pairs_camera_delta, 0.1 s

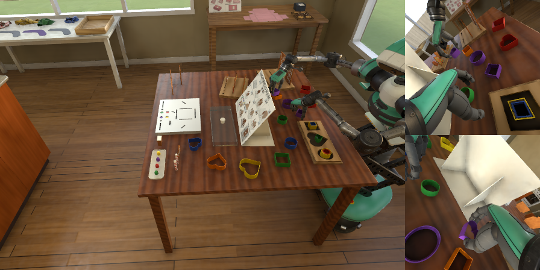R 495 -300 1679, 2 74 67, -85 36 -38, 43, tips 15 18 124, 24 76 126, 6 76 125, -10 42 56, -22 41 51. L 584 -130 1512, 5 73 68, 24 66 -71, 73, tips 15 -3 125, 24 -91 125, 6 -91 125, -10 -40 66, -21 -39 60. Base. Camera 1033, -3 -73 -68

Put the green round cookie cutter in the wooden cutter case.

R: position x=+41 y=+29 z=-38 rotation rx=-0.7 ry=-0.8 rz=-2.0 grip=-15 thumb thumb_x=+1 thumb_y=+11 thumb_z=-1 index index_x=-1 index_y=-6 index_z=-1 middle middle_x=+0 middle_y=-5 middle_z=-1 ring ring_x=+0 ring_y=+0 ring_z=+0 little little_x=+1 little_y=-1 little_z=+1 | L: position x=-44 y=-14 z=+16 rotation rx=-0.7 ry=-6.1 rz=-4.4 grip=+1 thumb thumb_x=+0 thumb_y=+0 thumb_z=+0 index index_x=+0 index_y=+0 index_z=+0 middle middle_x=+0 middle_y=+0 middle_z=+0 ring ring_x=+0 ring_y=+0 ring_z=+0 little little_x=+0 little_y=+0 little_z=+0
